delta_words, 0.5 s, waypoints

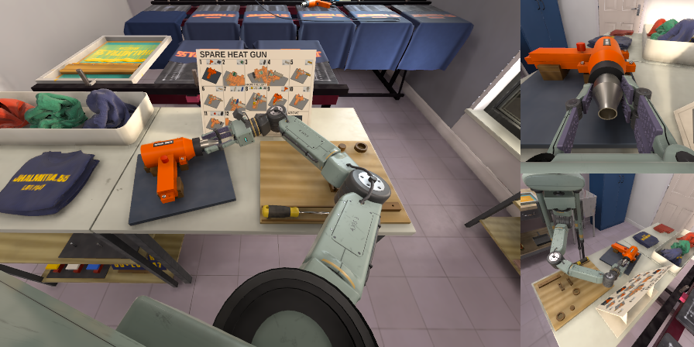R -172 465 520, -94 23 -26, -27 -1 96, 42. Base. Head 20 50. Camera 531, 0 77 64, 100 0 0

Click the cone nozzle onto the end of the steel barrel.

R left 10 down 1 near 4 tipaway 0 close 8
